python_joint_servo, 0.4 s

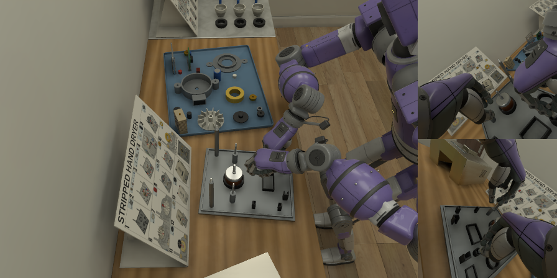R joints 83 13 -73 117 29 -91 53, 415 109 73, 1 -2 -100, 82 57 -1, 1, tips 15 37 124, 24 52 125, 6 55 125, -10 42 57. L joints 77 76 -57 134 41 -50 49, 481 202 133, 24 -9 -97, -91 33 -26, 12, tips 15 -33 125, 23 -60 126, 6 -61 125, -10 -40 66. Torso joints 393. Base. Camera 615 801 1027, 1 -63 -78, -100 0 -1
right.servo_j([1.451, 0.221, -1.280, 2.047, 0.506, -1.585, 0.919])
right.gripper.move(0.001)
right.move_thumb(0.015, 0.037, 0.124)
right.move_index(0.024, 0.052, 0.125)
right.move_middle(0.006, 0.055, 0.125)
right.move_ring(-0.010, 0.042, 0.057)
left.servo_j([1.338, 1.326, -0.998, 2.345, 0.709, -0.877, 0.854])
left.gripper.move(0.012)
left.move_thumb(0.015, -0.033, 0.125)
left.move_index(0.023, -0.060, 0.126)
left.move_middle(0.006, -0.061, 0.125)
left.move_ring(-0.010, -0.040, 0.066)
torso.move(0.393)
base.move(0.000, 0.000, 0.000)

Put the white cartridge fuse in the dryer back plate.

right.servo_j([1.439, 0.228, -1.302, 2.048, 0.463, -1.559, 0.916])
right.gripper.move(0.000)
right.move_thumb(0.016, 0.043, 0.122)
right.move_index(0.023, 0.049, 0.124)
right.move_middle(0.006, 0.051, 0.123)
right.move_ring(-0.010, 0.041, 0.058)
left.move_thumb(0.015, -0.033, 0.124)
left.move_index(0.023, -0.060, 0.125)
